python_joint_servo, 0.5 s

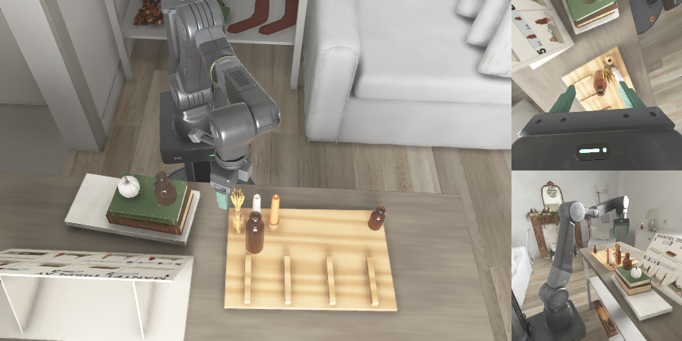R joints -16 32 45 0 104 -42, 603 89 269, -1 -1 -100, -85 52 0, 81. Torso joints 519. Base. Camera 1216 51 1204, -57 9 -81, 12 99 2
arm.servo_j([-0.284, 0.557, 0.780, -0.008, 1.812, -0.739])
arm.gripper.move(0.081)
torso.move(0.519)
base.move(0.000, 0.000, 0.000)

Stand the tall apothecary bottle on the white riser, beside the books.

arm.servo_j([-0.357, 0.643, 0.814, -0.002, 1.689, -0.645])
